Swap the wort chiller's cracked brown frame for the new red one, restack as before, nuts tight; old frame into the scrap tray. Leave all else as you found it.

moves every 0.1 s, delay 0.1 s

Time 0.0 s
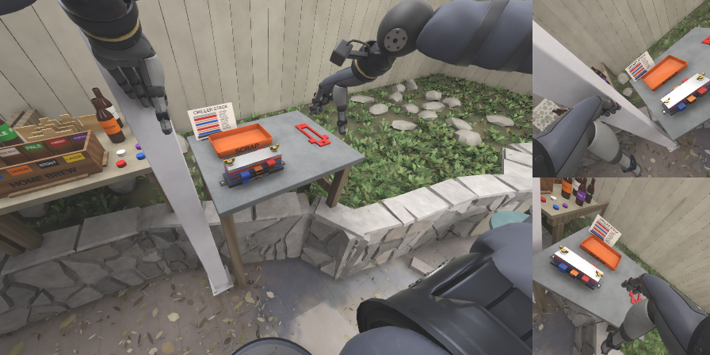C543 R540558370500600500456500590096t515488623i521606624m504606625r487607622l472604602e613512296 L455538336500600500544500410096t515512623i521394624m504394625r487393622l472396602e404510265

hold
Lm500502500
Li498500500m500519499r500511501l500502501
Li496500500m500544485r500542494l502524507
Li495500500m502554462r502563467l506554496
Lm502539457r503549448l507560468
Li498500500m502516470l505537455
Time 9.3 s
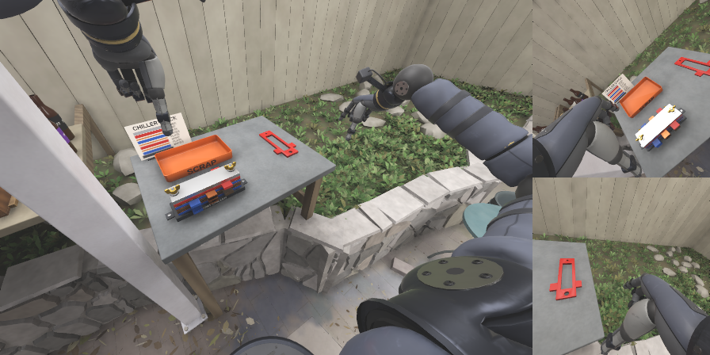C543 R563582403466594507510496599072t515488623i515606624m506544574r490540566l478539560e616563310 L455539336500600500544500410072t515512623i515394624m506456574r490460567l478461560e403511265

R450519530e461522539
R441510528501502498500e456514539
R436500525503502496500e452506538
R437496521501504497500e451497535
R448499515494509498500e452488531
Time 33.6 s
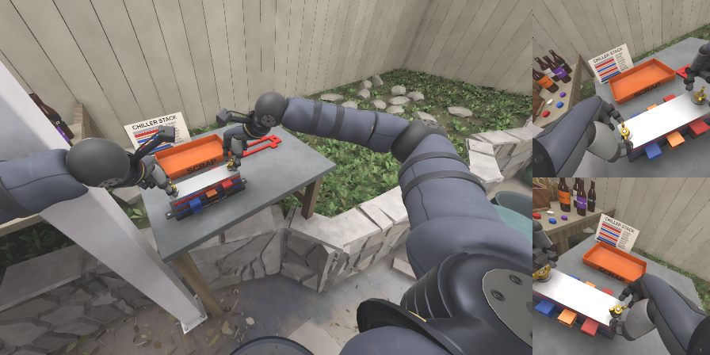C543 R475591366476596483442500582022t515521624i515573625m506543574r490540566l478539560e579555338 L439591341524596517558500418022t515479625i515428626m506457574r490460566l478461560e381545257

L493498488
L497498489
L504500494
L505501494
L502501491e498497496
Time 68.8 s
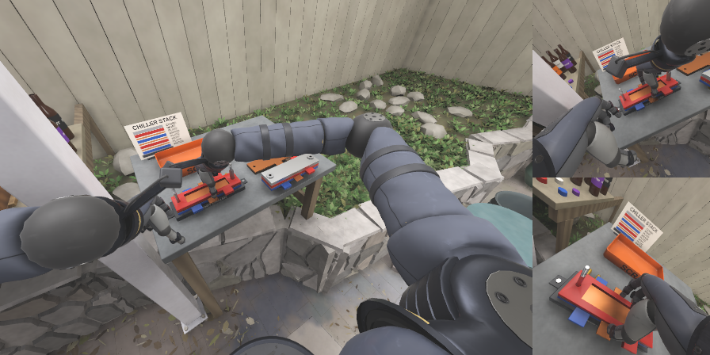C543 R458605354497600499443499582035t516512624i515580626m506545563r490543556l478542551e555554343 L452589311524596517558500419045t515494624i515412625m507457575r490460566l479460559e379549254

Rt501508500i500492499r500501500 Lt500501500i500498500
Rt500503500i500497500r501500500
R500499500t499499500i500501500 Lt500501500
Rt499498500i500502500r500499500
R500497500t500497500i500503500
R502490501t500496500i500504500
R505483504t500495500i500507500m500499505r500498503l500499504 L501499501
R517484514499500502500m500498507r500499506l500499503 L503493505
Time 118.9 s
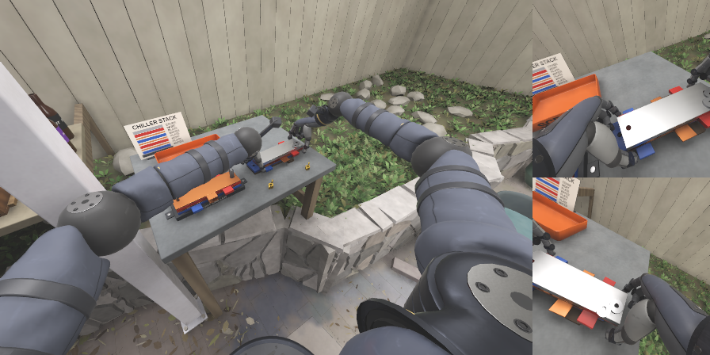C543 R531608416480597487442499581039t515509625i515584626m506543574r490540566l479539560e591562333 L492609388530593523559501419043t515493624i515414626m506456574r490460566l479461559e441561293

Rt500510500i500489500 L500500501t500501500i500502500
R499500500t501501500i501497500 Lt500497500i500502500r500500499
Rt501508499i501491499m500500498r500500498l500500498 Lt501490500i501508500m500500497r500500497l500499498
Rt501516498i502484498m500500497r500500497 Lt501481498i501517498l501500497
Rt501518498i502484498m500500497l501500497 Lt501481498i501517498m500500497r500500497l501499497
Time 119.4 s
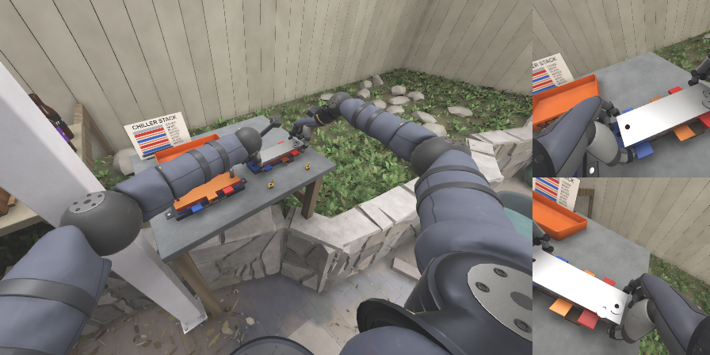C543 R531609416480597487442499581034t515512625i515580626m506544572r490540564l479539558e590562333 L492609389530593523559501419035t515488625i515420626m506456572r490460564l479461557e442561293

Rt501521497i502480497m500500497r500500497 Lt502480497i502519496m500500497r500500497l501499498
Rm500500497r500500497l501501497 Li502520496m500500497r500500497l500500498
Rm500500497r500500497 Li502520497m500500497r500500497l500500498
Rm500500497r500500497l500500498 Lm500500497r500500497l500500498
Rm500500497r500500497l500500498
Lm500500497r500499498l500499498
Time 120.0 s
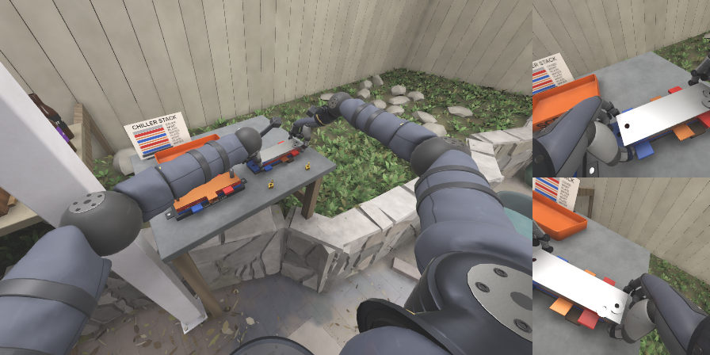C543 R531609416480597487442499581034t515513624i515580626m506544567r491540559l479540554e590562333 L492609389530593523559501419034t515487624i515420625m506456567r491460559l479460553e442561293

R500498500m500500497r500501498l500501498
L500498499
R500497500 L500497499m500499498r499499499l500499499
R500496499m500501499r499501499l500501499 L500496500
hold
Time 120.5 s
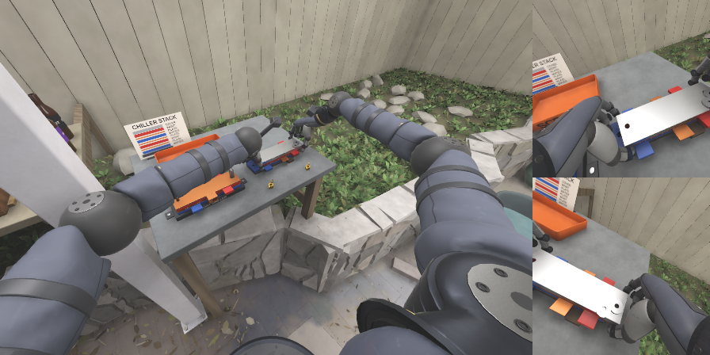C543 R531608416480597487442499581034t515513625i515580626m506544563r490541557l479541552e590562332 L492609388530593523559501419034t515487624i515420625m506455563r490459557l478458551e442561293

L500497499r500499499
Rr500502499
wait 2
R499496498 L498497498500500501500
R497495497 L497496497499500502500
R496496496 L496496496498500502500
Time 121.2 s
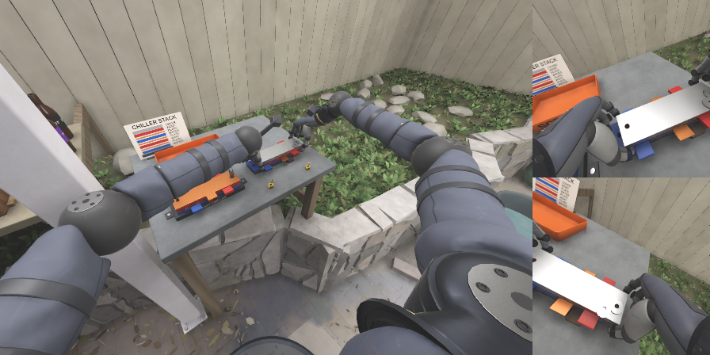C543 R530608416480597487442499581034t515513625i515580626m506545563r490543556l478542551e591561332 L491608388529593522559501419034t515487624i515420625m506455563r490458556l478458551e441560293

R495497496 L495497495498500502500
R495496495 L495498495498500503500
R494496495 L494497496498500503500
R494497495 L495497495498499503500
R494498495 L495497495498499503500
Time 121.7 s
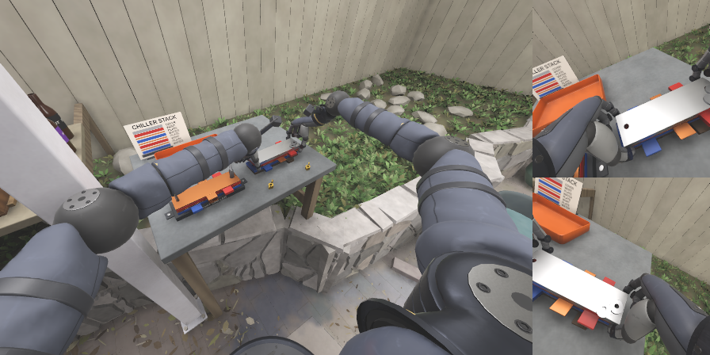C543 R527607414480597487442499581034t515513625i515580626m506545563r490543556l478542551e591561332 L488608386524595519559501420035t515487624i515420625m506455563r490458556l478458551e441559293

R495498496 L495498496498500503500
R495498496 L495497497498500503500
L497497497
L499498498500500500500
hold
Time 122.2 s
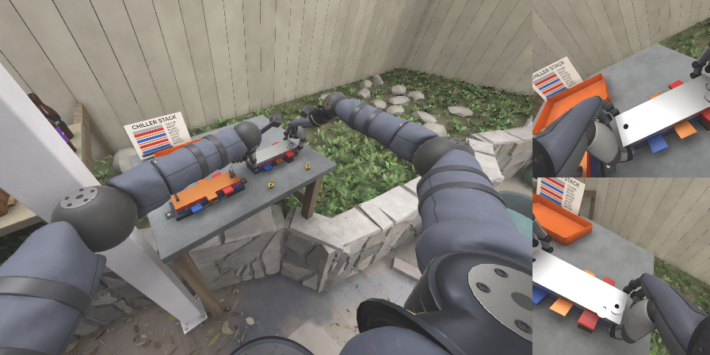C543 R526608413480597487442499581034t515513625i515580626m506545563r490543556l478542551e591561332 L487608385520597516559501420035t515487624i515420625m506455563r490458556l478458551e441559293

hold
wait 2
R500497498
R500496498t503520497
hold
R499497499
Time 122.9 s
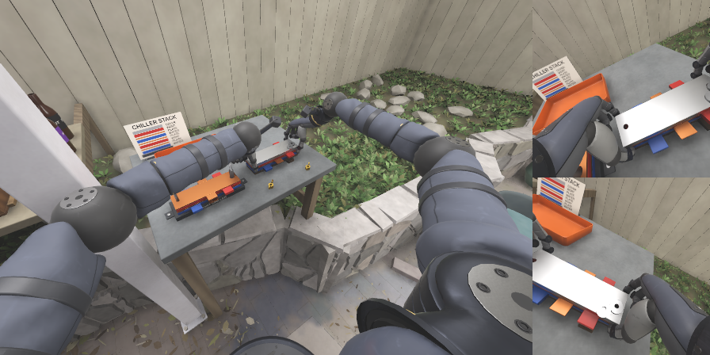C543 R526607413480597487442499581034t515513625i515580626m506545563r490543556l478542551e591561332 L486608385521597516559501420034t515487624i515420626m506455563r490458556l478458551e440559293

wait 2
R499498499 L500498498
R499499499 L500499498
R499500499 L500500498
R500500499 L501500499
R500499499
hold
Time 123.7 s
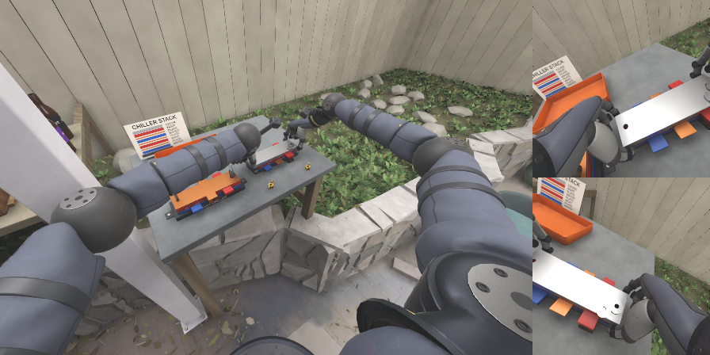C543 R526608413480597487442499581034t515513625i515580626m506545563r490543556l478542551e591562332 L487609385521597516559501420034t515487624i515420625m506455563r490458556l478458551e441559293

hold
hold
hold
hold
hold
R500498498 L499498499
L499499499
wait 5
R500499499t501510499i501490499 L500499499t501490499i500510499
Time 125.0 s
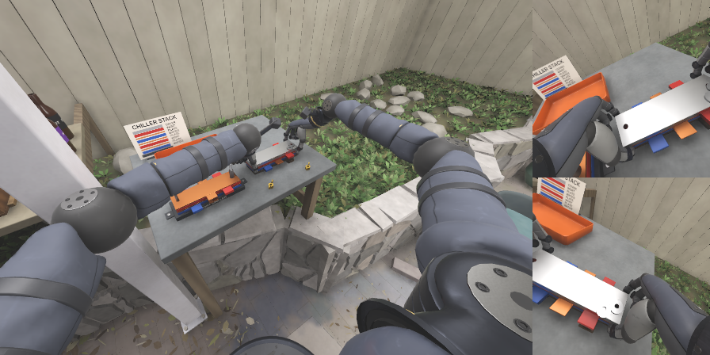C543 R526608412480597487442499581034t515513625i515580626m506545563r490543556l478542551e591562332 L486609385521596516559501420034t515487624i515420625m506455563r490458556l478458551e440559293

Rt499500500i500499500 Lt499500500i500501500
Rt500498500i500501500 Lt500501500i500499500
Rt500497500i500502500 Lt500503500i500498500
Rt500497500i500503500 Lt500503500i500497500
Rt500493500i500508500m500499503r500499502l500499501 Lt500507500i500492500m500501503r500501502l500501501
Rt500492500i500509500m500500506r500496503l500500503 Lt501508500i501491500m500501507r500503503l500500503
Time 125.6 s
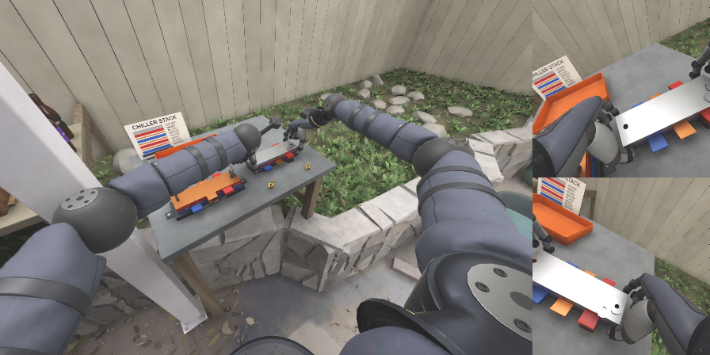C543 R526608413480597487442499581040t515509625i515584626m506545563r490543556l478542551e591562332 L487609385521596516559501420040t514491624i515416626m506455563r490458556l478458551e440559293

Ri500506500m500500506r500499505l500499504 Li500494500m500502507r500501506l500501503
Rt500498500m500500506r500499503 Lt501502500m500500506r500500504l501502506
Rm500499505r500501505l501498505 Lm500500505r500501503
Rm500500504l501498503 Lr500500502l500500503
Rr500501503l501499503 L500500500r500500502l500500502
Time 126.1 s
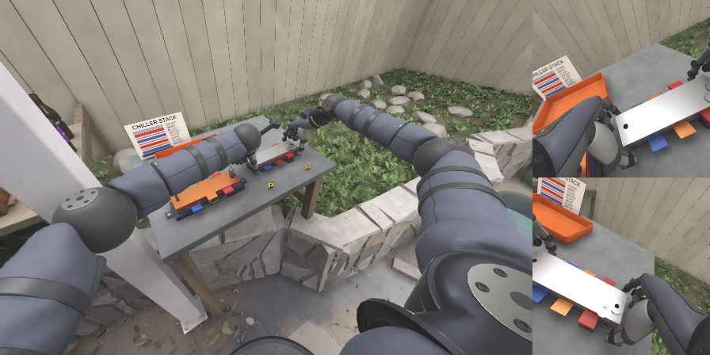C543 R526608413480597487442499581050t515502625i515592626m506543572r490541563l478540557e591562332 L487609385521596516559501420050t515498624i515408626m506457573r490460563l479461558e440559293

Rm500500501r500500502 Lr500500502
Rl500500501 Lr500500502
Rr500499501
Rr500499501
R500495500 L500495500
R500487500 L501486500r500500501e501490501
R499479498500499500500 L502476500e500483500
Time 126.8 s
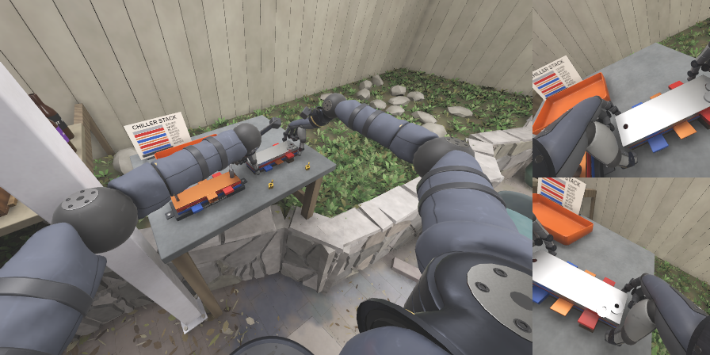C543 R526607413480597487442499581050t515502625i515592626m506544574r490540566l479539559e591561332 L487607385521596516559501420050t515498624i515408626m506457574r490460565l478461559e441558293

R498474496501497499500 L502468499
R496476491503494496500e503488499 L500462497
R494482485505491494500 L498456493
R493489481505489493500 L493459482
R494492482505489493500 L488470468500501499500
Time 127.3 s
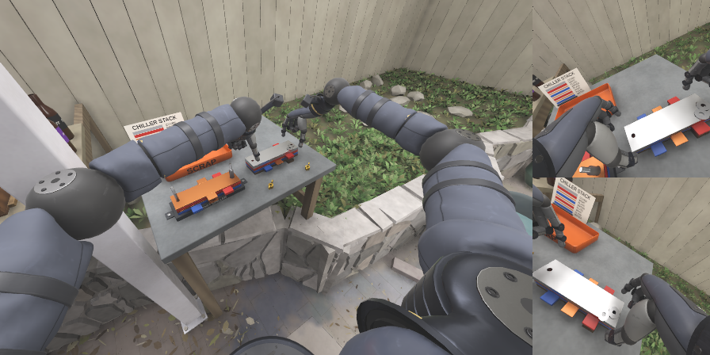C543 R524596408488599490434499575050t515502625i515592626m506544574r490540566l479539559e594556331 L487588383520596517559501420050t515498624i515408626m506457574r490460566l479461559e437547293

R495495488504492495500 L482483458
R497498494 L479495453500501498500e450496485
R500500499500499499500 L479502452e452499482
R501500500 L481504454500500499500e459501482
L484503461500500499500
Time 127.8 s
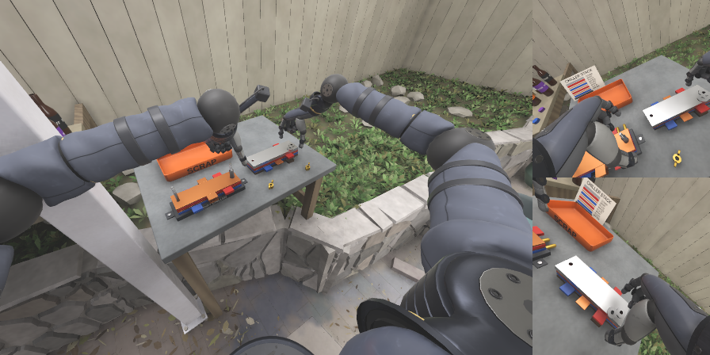C543 R523595404495600494427500568050t515502625i515592626m506544574r490540566l479539559e594556331 L477582360523596518559501419050t515498624i515408626m506457574r490460566l479461559e412544285

L488502472499501499500
L493502483
hold
hold
hold
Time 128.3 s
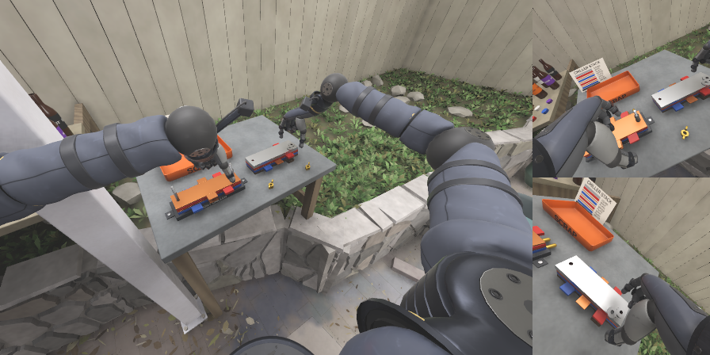C543 R523594404495600494427500568050t515502625i515592626m506543574r490540566l479539559e594555331 L473582349524596517558500418050t515498624i515408626m506457574r490460566l479461559e406545281

hold
hold
hold
R499500501 L499501500
R499501501
hold
